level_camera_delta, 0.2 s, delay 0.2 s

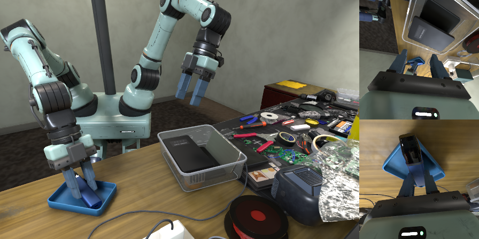R -216 387 432, 27 93 -24, 68 -1 74, 29. L 30 219 630, -30 93 -21, 57 0 -82, 60. Camera 1257, 1 42 91, 100 -3 0

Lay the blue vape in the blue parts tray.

R501502499498500499471 L500500500
